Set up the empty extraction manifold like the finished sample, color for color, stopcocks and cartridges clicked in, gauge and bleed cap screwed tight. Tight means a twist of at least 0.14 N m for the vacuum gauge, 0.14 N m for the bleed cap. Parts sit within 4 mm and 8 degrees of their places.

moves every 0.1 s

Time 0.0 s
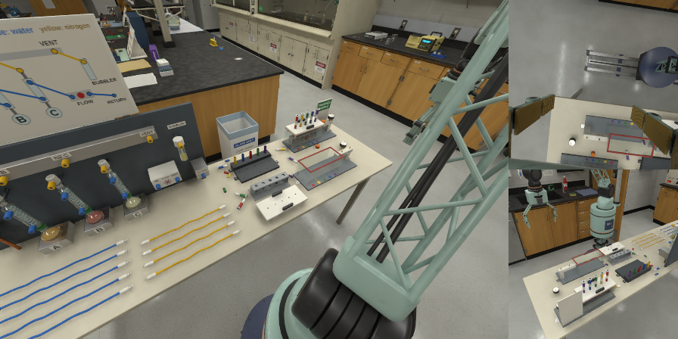C545 R675621421500600500413500450176e608475346

hold
B500498500
B500492502
B500484503
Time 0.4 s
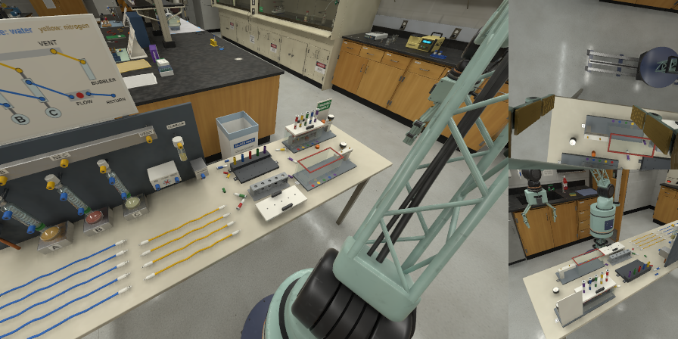C545 R675620421500600500413500450176e608475345

B500476505
B500469506
B500462508
B499456509
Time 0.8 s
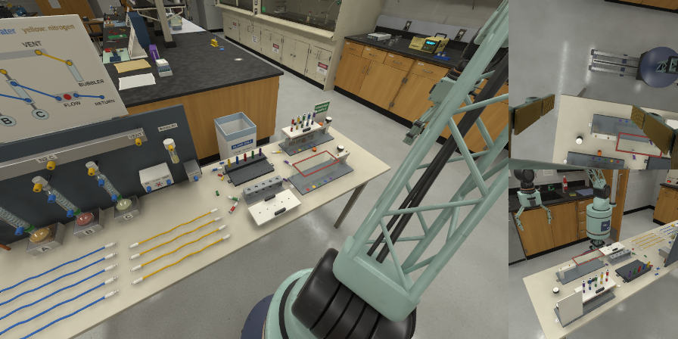C545 R675620421500600500413500450176e608475346

B499450510
B499445511
B498441512
B497438513
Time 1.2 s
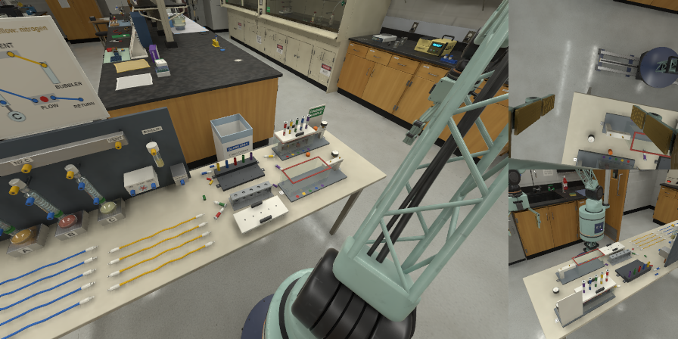C545 R675620421500600500413500450176e605475344

B496435514
B496434514
B495433514
B494433514
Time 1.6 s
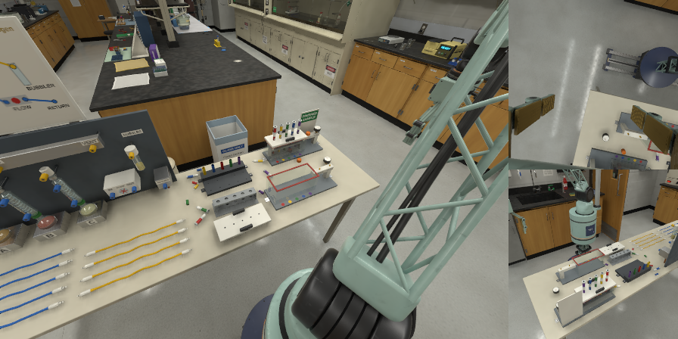C545 R675621421500600500413500450176e605475344

B494435513
B494437513
B493441512
B492445511
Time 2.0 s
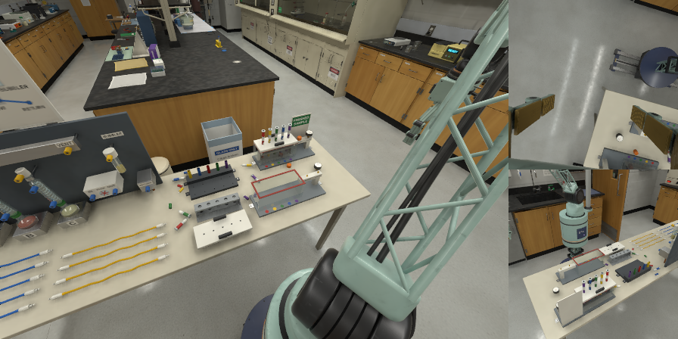C545 R675621421500600500413500450176e605475344

B493449511
B494454510
B494461508
B495468506
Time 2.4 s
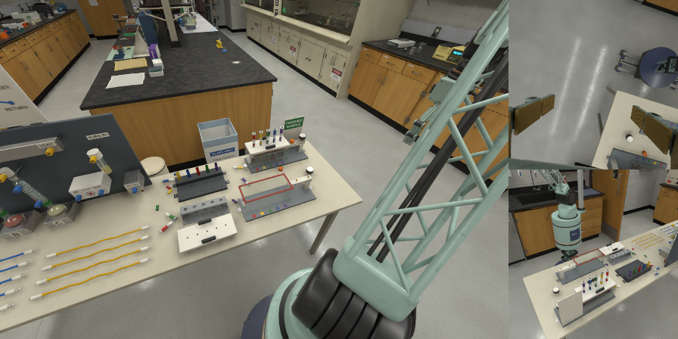C545 R675621421500600500413500450176e606475345

B496475505
B497482504
B498490502
hold
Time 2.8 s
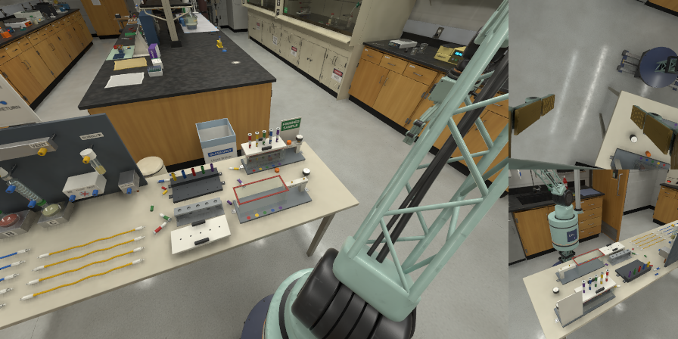C545 R675621421500600500413500450176e608475346

hold
hold
hold
hold
hold
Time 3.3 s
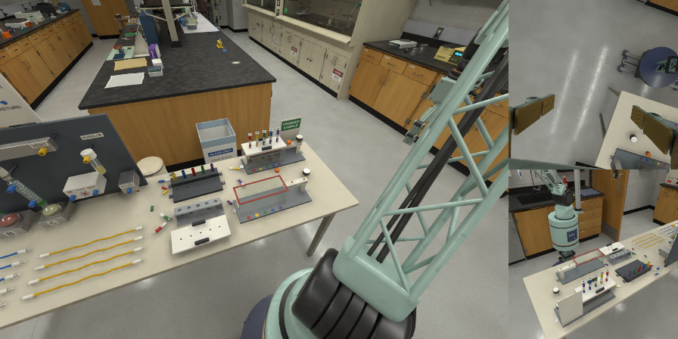C545 R675621421500600500413500450176e608475346

R500501500
R500505500e500505500
R500511500e500512500
R500518500e500518500
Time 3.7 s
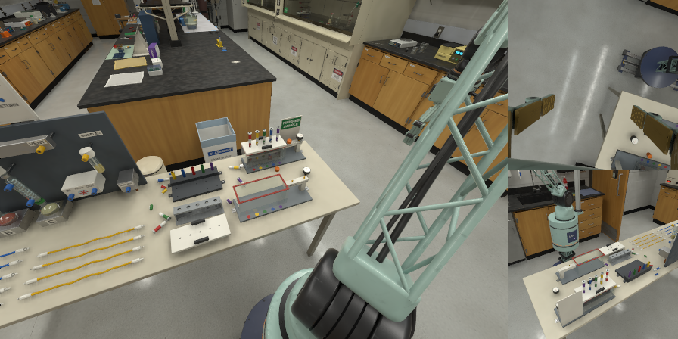C545 R675621421500600500413500450176e608474346

R500522500e501521501
R500525500e501522501
R500525500e501522501
R500522500e500521500
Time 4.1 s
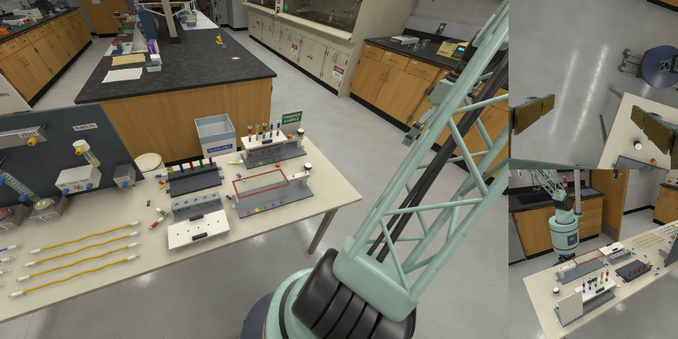C545 R675623421500600500413500450176e609474346

R500520500e500520500
R500520500e500520500
R500520500e500520500
R500520500e500520500
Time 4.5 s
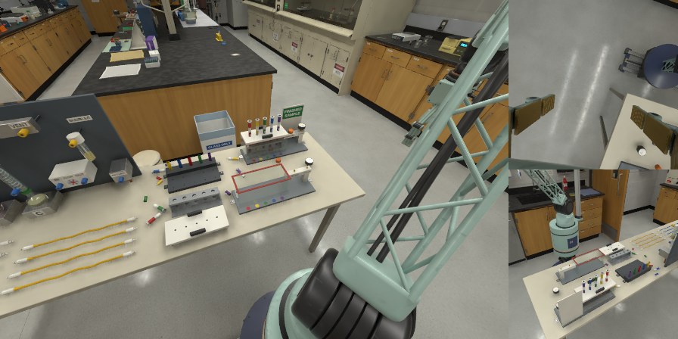C545 R675623421500600500413500450176e609474346

R500519500e500520500
R500520500e500520500
R500520500e500520500
R500519500e500520500
